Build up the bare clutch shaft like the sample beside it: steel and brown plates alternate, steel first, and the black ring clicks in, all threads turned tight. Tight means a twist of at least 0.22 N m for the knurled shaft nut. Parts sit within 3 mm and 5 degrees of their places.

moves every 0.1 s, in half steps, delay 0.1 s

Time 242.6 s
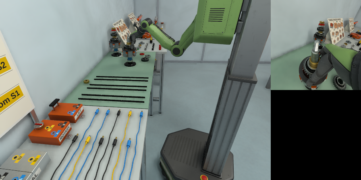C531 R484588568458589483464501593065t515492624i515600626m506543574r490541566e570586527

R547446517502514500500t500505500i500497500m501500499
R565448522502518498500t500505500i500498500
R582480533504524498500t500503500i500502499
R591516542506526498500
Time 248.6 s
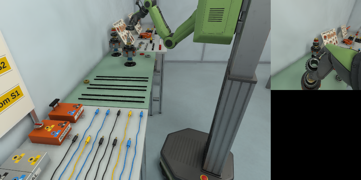C531 R486554568452587487469497595040t517509625i516583626m506545563r490543556e558573536

hold
hold
hold
R500516498
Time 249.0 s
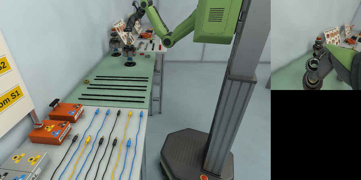C531 R483556568456588484467500594040t517509625i516583626m506545563r490543556e555572535

R500534496
R500542496
R500534498
R502528498500500500500
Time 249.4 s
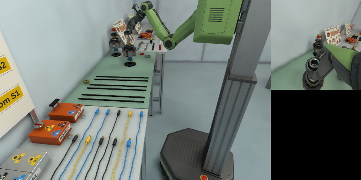C531 R483561568456588484466500594040t517509625i516583626m506545563r490543556e558575533

R502526498
R502530498
R500532498
R500532498
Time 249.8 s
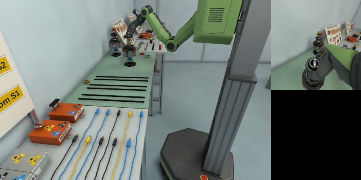C531 R483568568456588484466500594040t517509625i516583626m506545563r490543556e562579532

R500530498
R500524498
R500520498500500500500t502530495i501470494
R500510498t501510499i500490499
